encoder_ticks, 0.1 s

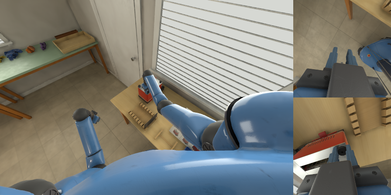R joints -3 38 55 0 -93 164, 651 -186 198, 0 0 -100, -32 95 0, 24. L joints 8 0 117 0 -100 -48, 479 274 239, 29 4 -95, -60 -77 -22, 28. Torso joints 838. Base. Camera 99 -20 952, 54 -15 -83, -27 -96 0
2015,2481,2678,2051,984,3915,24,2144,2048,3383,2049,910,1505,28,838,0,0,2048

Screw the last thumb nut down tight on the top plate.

2014,2482,2677,2051,984,3943,39,2144,2049,3382,2049,910,1504,28,838,0,0,2048
